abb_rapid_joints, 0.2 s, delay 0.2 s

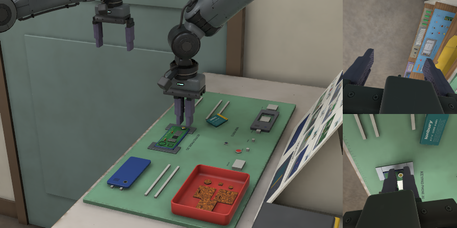R joints 24 66 -79 117 -48 -42 122, 216 -304 39, 1 0 -100, -1 -100 0, 15. L joints 14 -7 -27 85 -2 -101 30, 463 17 126, 0 0 -100, 0 -100 0, 94. Torso joints 623. Base. Camera -965 -754 661, 83 34 -43, 37 -93 -2
T_ROB_R: MoveAbsJ [24.4,66.3,-79.3,116.7,-48.0,-41.5,121.5], vmax, fine, tool0;
T_ROB_R: g_MoveTo 14.9;
T_ROB_L: MoveAbsJ [13.6,-7.5,-27.1,85.4,-1.8,-101.0,29.7], vmax, fine, tool0;
T_ROB_L: g_MoveTo 94.0;
Set_torso [622.7];
Set_base [0.0,0.0,0.0];

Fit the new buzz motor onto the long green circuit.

T_ROB_R: MoveAbsJ [24.1,66.5,-79.4,117.1,-47.8,-41.8,121.5], vmax, fine, tool0;
Set_base [-0.1,-0.1,0.0];
